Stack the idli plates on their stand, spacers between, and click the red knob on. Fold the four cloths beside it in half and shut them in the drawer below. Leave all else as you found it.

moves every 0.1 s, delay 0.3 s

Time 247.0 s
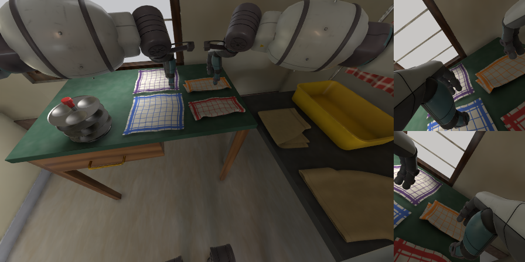C552 R518579395496599511482489598056t521520653i530596654m506596655e631531315 L468579385500599511518511402056t521480653i530404654m506404654e376524293 E488552

R476504485498501499500 L474504487498502499500
R475504484498501500500 L474503487
R475504484498501500500 L475504487498501500500
R475505485e480498513 L475505487e482502478
R475505485498501500500 L474505487498501500500e483499478
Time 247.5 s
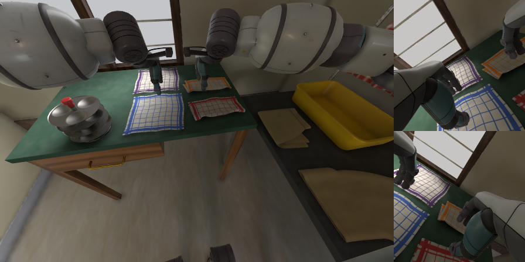C552 R504581386497600508485492598056t521520653i530596654m506596655e622532322 L454582378501600508515508401056t521480653i530404654m506404654e364525283 E488552

R475504485498501499500 L474504486498501500500
R475504485498501499500 L475504487498501500500
R476508485498501499500 L476508487498501500500
R477510486498501500500 L476510488498501500500
R478513487498501500500 L478513489498501499500
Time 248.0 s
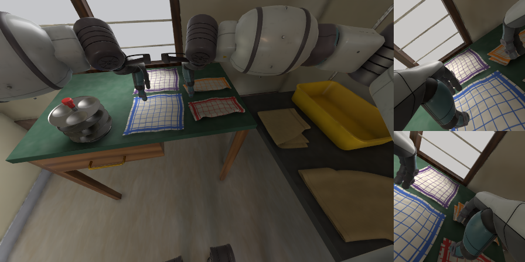C552 R491584378498600505486495599056t521520653i530596654m506596655e611531328 L441584370501600505514505401056t521480653i530404654m506404654e354526271 E488552

R480516488498500500500 L480516489498500499500e489505482
R483517491498500500500 L483517491498500500500e492502486
R488516493 L487515494498500500500
R492511496499500500500 L492511496
R495510496 L495509496499500500500
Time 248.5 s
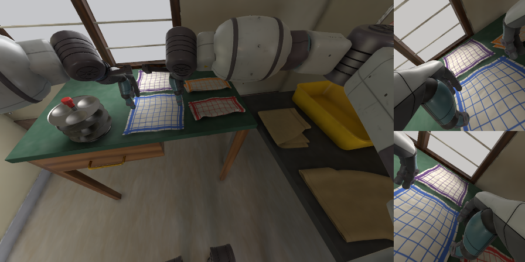C552 R479590371498600501488498599056t521520653i530596654m506596655e600534334 L429590364502600502512502401056t521480653i530404654m506404654e347528259 E488552

R497504499 L498503499
R499501500 L499501500
hold
hold
R500501500 L501501500
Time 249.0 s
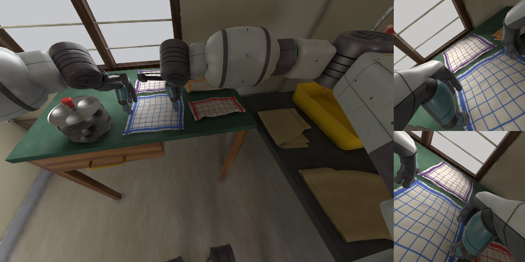C552 R476595369499600500488500599056t521520653i530596654m506596655e595537335 L426595362502600500512500401056t521480653i530404654m506404654e345531256 E488552

R500503500 L501503500
R501505500 L501506500
R501507500 L501508500
R501508500 L501509500
R501509500 L501509501
R500508500 L500508501
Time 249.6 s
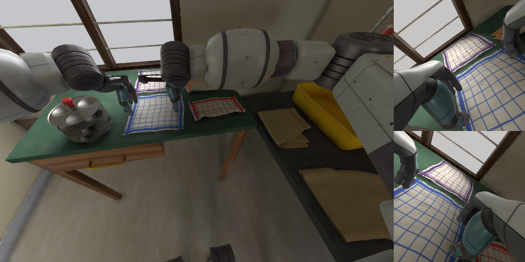C552 R476597369499600500488500599056t521520653i530596654m506596655e595538335 L426597362502600500512500401056t521480653i530404654m506404654e345532256 E488552

R500507500 L500507500
R500505500 L500506499
R500504500 L500504499
L500502500
hold
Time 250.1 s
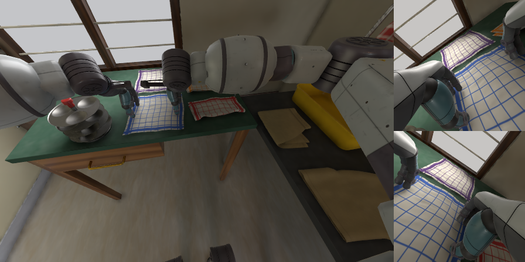C552 R476601369499600500488500599056t521520653i530596654m506596655e596540335 L426601362502600500512500401056t521480653i530404654m506404654e345534257 E488552

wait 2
R500501500
R500502500 L500502500
R500504500 L500504500
R500504500 L500504500
R500505499 L500504500
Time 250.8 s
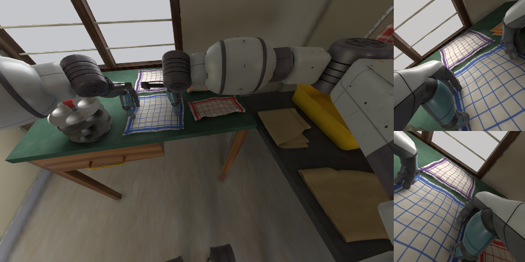C552 R476602369499600500488500599056t521520653i530596654m506596655e596541335 L426602362502600500512500401056t521480653i530404654m506404654e345534257 E488552

hold
R500504500
hold
L500504500t500500501
hold
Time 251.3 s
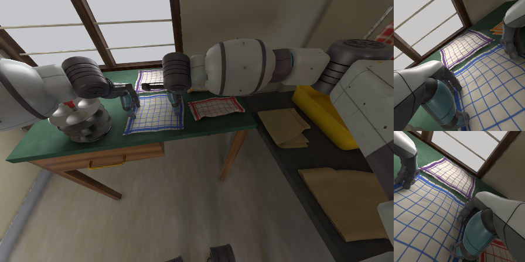C552 R476602369498600501488499599056t521520653i530596654m506596654e595541335 L426603362501600500512500401056t521480653i530404654m506404654e345535257 E488552

Rt500499500
hold
Rt500498501 Lm501500501
Rt500504500i500497500m500497500 Lt500496499i500503500m500503500
Ri500495500m500495500 Lt500495500i500504500m500505500
R500505500t500505500 L500505501499500500500i500505500
Ri500495500m500495500 Lt500495500i500504500m500505500
R500504501m500495500 L499504501t500494499i500504500m500505500
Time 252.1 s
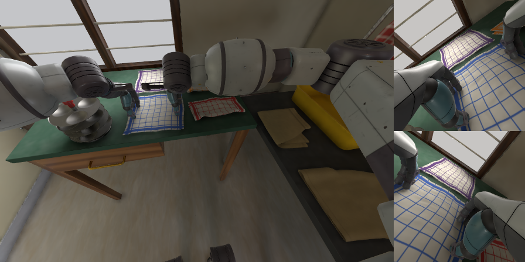C552 R476602369499600500488500599053t521521653i530595654m506595654e595541335 L426603362501600500512500401054t521479653i530406654m506404654e345535257 E488552

Rt500505500i500495500m500495500 Li500504500m500505500
Rt500506500i500495500m500495500 Lt500495500i500504500m500505500
Ri500495500m500495500 L500505499i500504500m500505500
Rt500507500i500494500m500495500 Lt500496500i500505500m500505500
Rt500507499i500494500m500495500 Lt500496500i500505500m500505500
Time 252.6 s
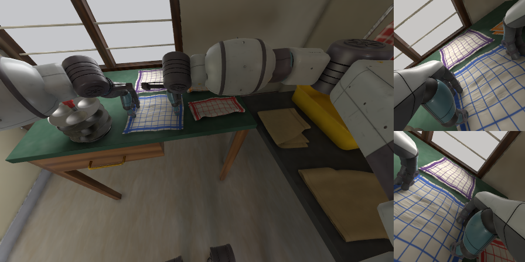C552 R476602369498600500488500599047t521522654i530590655m506588654e595541335 L426603362501600500512500401043t521474653i530412654m506408655e345535257 E488552

Rt500508499i500494500m500495500 Lt500496500i500505500m500505500
Rt500508499i500493499m500495500 Lt500495500i500505500m500506500
R500505500t500505500i500493500m500495500 L499504500t500499500i500505500m500506500
Rt500504500m500495500 Li500506500m500506500
Rt500505500i500494500m500495500 Li500506500m500506500
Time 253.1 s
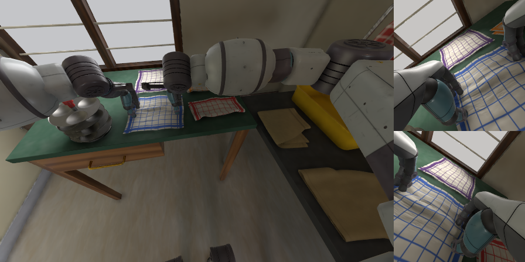C552 R476602369498600500488500599033t521529653i530584655m506580655e595541335 L426603362501600500512499401035t521472654i530419655m506413655e345535257 E488552

Rt500506500i500493500m500494500 Li500507500m500506500
Rt500506500i500492499m500494500 L500505499i500505499m500506499
R500505499t500506500i500491499m500494500 Li500502499m500506500
Rt500506500i500490499m500494500 L500505499m500506500
Rt500506500i500490499m500494500 Lm500505500
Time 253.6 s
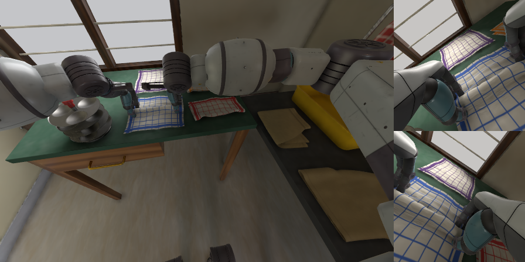C552 R476602370498600501488499599020t521535653i530577656m506573655e595541335 L426603363502600500512500401028t521471654i530424656m506421655e345535257 E488552

R500505498t500506500i500488498m500494499 Lt500496499i500503499m500502499
Rt500506500i500487498m500494499 Lt501492499i500505499m500503499
Rt500506500 Lt501489498i500506498m500504498
Rt500506499
Rt500504499i500495499 Lt500494499i500503499
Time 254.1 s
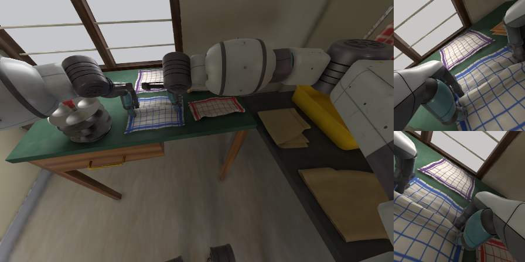C552 R476602369498600501488499599003t521543654i530569656m506564655e596541335 L426603362501600500512500401022t521469653i530426654m506425655e345535257 E488552

Rt501508497i499493497m500496498
Rt501511497i499491497m500495498 Lm500502500
Rt501511497i499491497 Li500501500m500502500
Rm501495498 Lt500497499i500502500
Lm500502500
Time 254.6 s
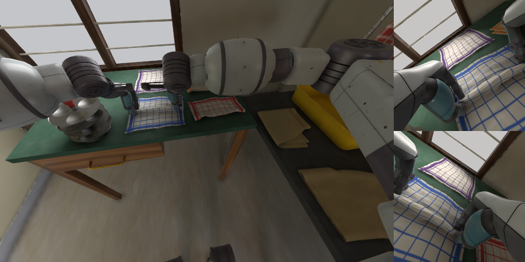C552 R476602369498600501488499599000t521545654i530564655m505563655e595541335 L426603362501600499512499401008t522460652i530432653m506429653e345535257 E488552

Rt502516495i499488496m501494497 Lt500492498i500505499m501503499
R501503500t502523492i499484494m501491496 Lt501486496i500508497m501505498
Rt502524491i499483493 L500501500t501486496i499508497m500506498
R501502499 Li499508497
R500502499 Lt501487496i499509497m500503500
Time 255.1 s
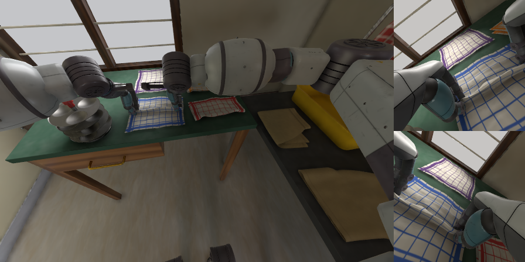C552 R476602369498600500488499599000t521545654i530563655m506563655e595541335 L426603362501600499512499401001t522455651i530436652m506432653e345535257 E488552

L499502500i500510497m500503500
Lt502486496
L499502501t502485495i500511496m500503499
Li500512496m501503499
L500501500t501484495
Lm500503499
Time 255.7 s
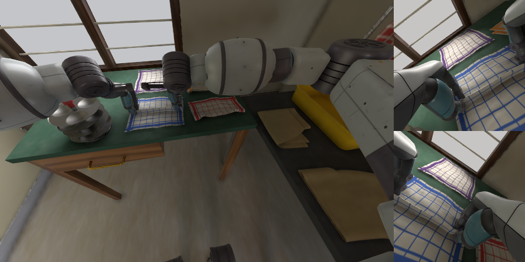C552 R476602369499600500488500599000t522546654i533563655m506562655e595541335 L426603362502600499512499401000t522454651i530436653m506438652e345535257 E488552

Li499512495
Lt501483494m500504499
Lt501482494i498513495
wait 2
L499502500t502481494i499514495m500504499
R500500500 L499500500
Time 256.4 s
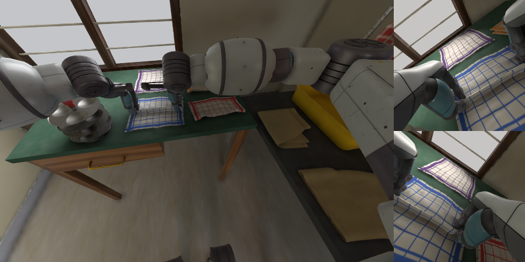C552 R476602369499600500488500599000t522546654i533563655m506562655e595541335 L426603362502600499512499401000t522455652i530437654m506440652e345535257 E488552

R500496499501500500500 L499497500501500501500t502480493i500514494
R500489499502500500500 L499490500503500501500t502479493i500515494m501505498
R501481500504500501500 L500482500505500500500
R500476501505500501500 L500476500506500500500
R500474503505500501500 L500475502506500500500t502478493
R499474507507499501500 L501475505507500501500m500505498e498492496
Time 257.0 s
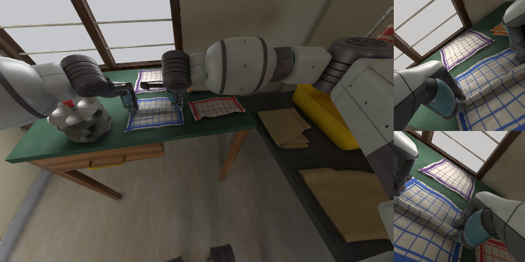C552 R476600369499600502488498599000t522546653i533563655m506560654e596540335 L426601362501600501512501401000t522455653i530438654m506441653e345535256 E488552

R500476511510498502500 L501476508509499501500t502478492i499515494e499493498
R500478514513498502500 L501476510512498502500t502477492e499497498
R500480516513498502500 L501478512513498502500e499501499
R500479518513497503500 L501478514514498502500e500501501
R501482518512497502500 L501482514513497502500e501503503
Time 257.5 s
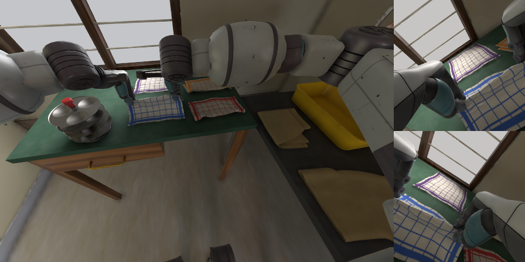C552 R476586372496599514487485598000t522546653i533563655m506560654e597535335 L426588365500599514513514402000t522455653i530439655m506441654e344531254 E488552

R500482518512498502500 L501482514513497502500e502503504
R500485516511498502500 L501484513511498501500
R500490512508498502500 L501488510509499501500
R500491509506499502500 L501490508506499501500
R500495505504500501500 L501495504504499501500
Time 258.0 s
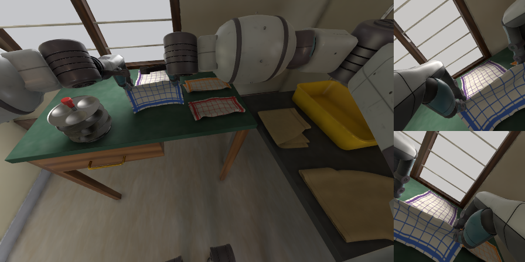C552 R475575382491593537483462591000t521546653i533563655m506560654e600532333 L427576373495593538516538409000t523455654i531439654m506442654e344532255 E488552

hold
hold
hold
hold
L500500500
